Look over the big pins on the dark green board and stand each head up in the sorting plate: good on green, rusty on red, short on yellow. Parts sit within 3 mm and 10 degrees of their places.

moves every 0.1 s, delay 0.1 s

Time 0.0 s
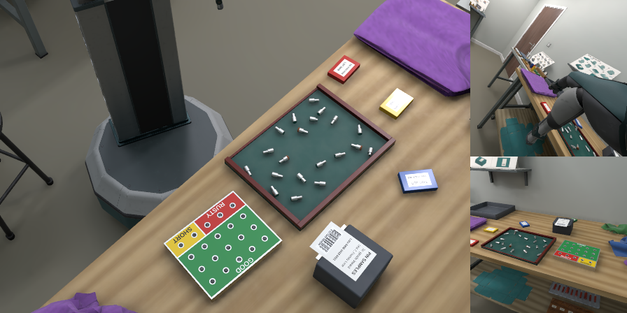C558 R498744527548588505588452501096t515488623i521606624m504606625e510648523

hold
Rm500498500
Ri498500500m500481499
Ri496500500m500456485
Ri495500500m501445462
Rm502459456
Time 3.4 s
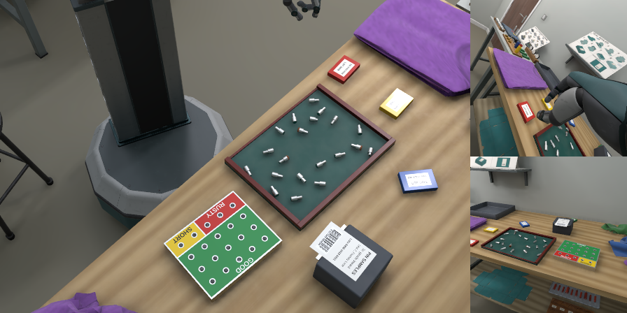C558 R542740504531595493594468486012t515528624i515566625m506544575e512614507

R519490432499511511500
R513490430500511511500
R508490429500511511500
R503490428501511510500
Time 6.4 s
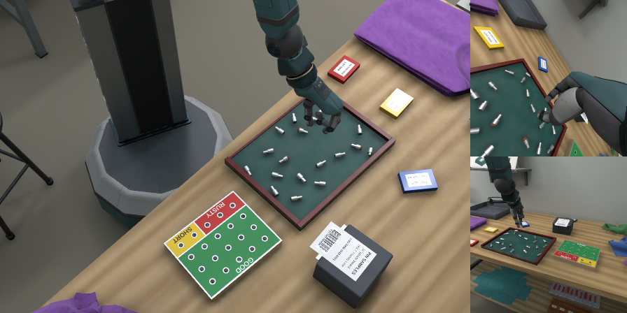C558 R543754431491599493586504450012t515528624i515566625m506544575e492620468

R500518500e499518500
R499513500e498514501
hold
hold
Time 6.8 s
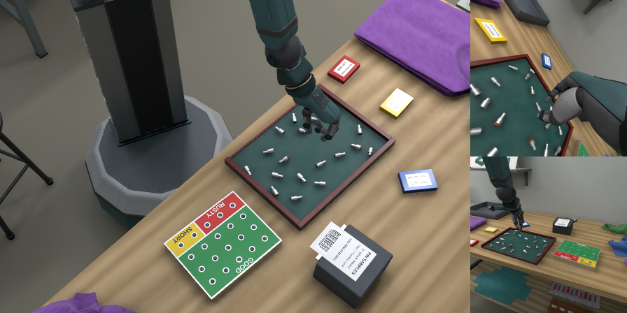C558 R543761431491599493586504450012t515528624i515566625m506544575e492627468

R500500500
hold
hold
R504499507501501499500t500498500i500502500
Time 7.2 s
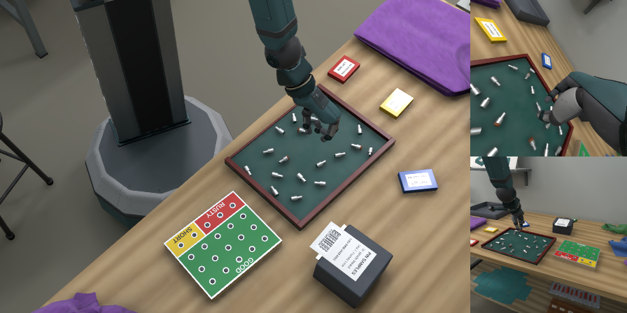C558 R543761431491599493586504450012t515528624i515566625m506544575e492627468

R511498517503502498500
R521504533505503495500
R528513546507504493500
R528524550508504492500
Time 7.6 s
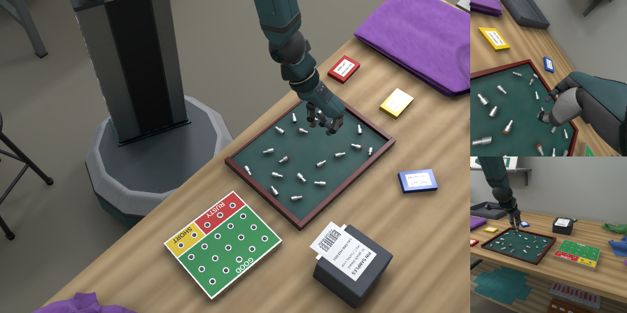C558 R547761437495600497585503448014t515526624i516567625m506544575e494627472

R524528545507504493500
R514524529
R506515513502501498500
R501507503
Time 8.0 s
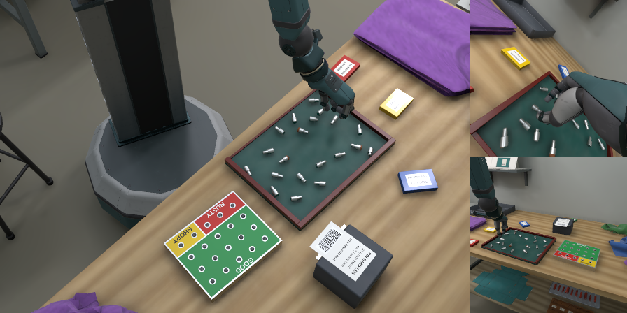C558 R557771455503600507583501444015t515526624i516568625m506544575e501636479

hold
hold
R500500501
R500501500
R503505498
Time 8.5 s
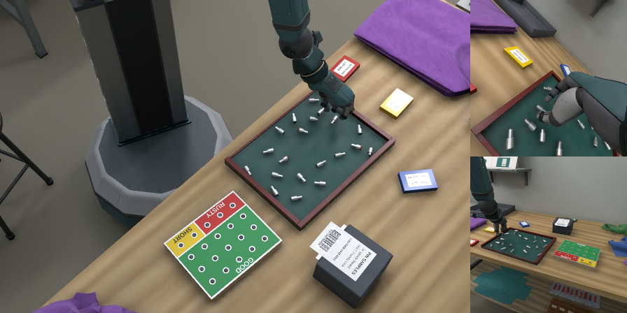C558 R557773456504600507583501444015t515526624i516568625m506544575e502638479

R505510497
R504512498
R501511499
hold
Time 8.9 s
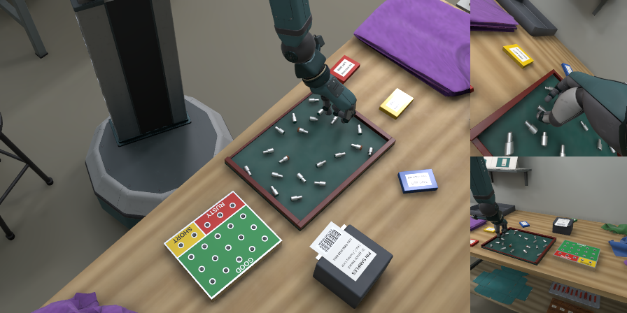C558 R559776455504600507583501444015t515526624i516568625m506544575e503641479

R499502500
hold
hold
R500502500
R500503500
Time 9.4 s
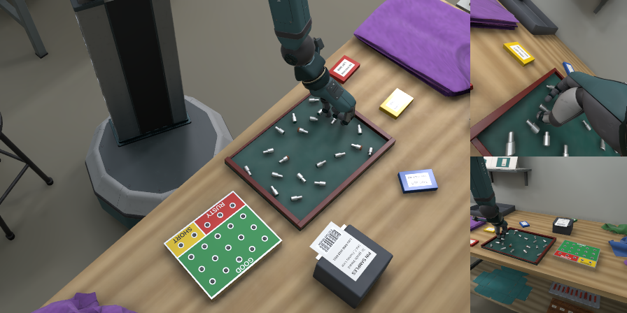C558 R559777455504600507583501444015t515526624i516568625m506544575e503643479

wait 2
R500502500
R500503500i499501500
hold
R500503500500500500500
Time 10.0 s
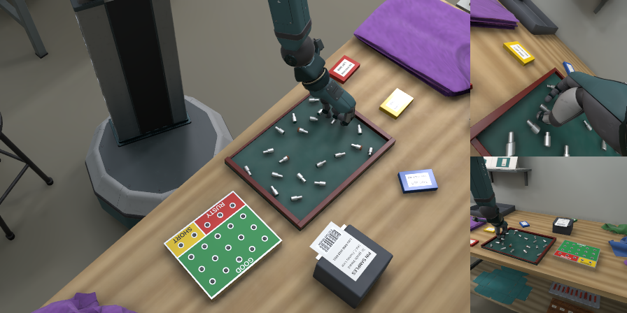C558 R559778455504600507583500444014t515526624i516567625m506544575e503644479

hold
hold
R499501500i499502501
R499499500
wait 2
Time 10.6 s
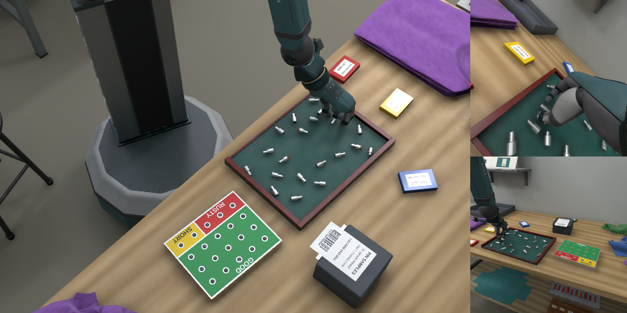C558 R559778455504600507583500444015t515526624i515568626m506543575e503643479

hold
Rt500505500i501493500
hold
Rt500505500i501492499
Rt500504500i501492499
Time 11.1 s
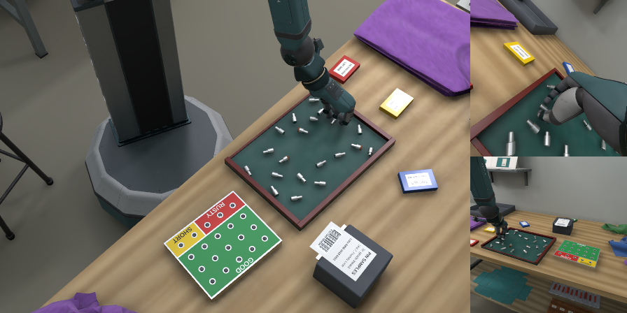C558 R559778455504600507583500444008t515530624i515563626m506543575e503643479

Rt500504500
Rt500504500i500495500
Rt500502500i500499500
Rt500500499m500500499
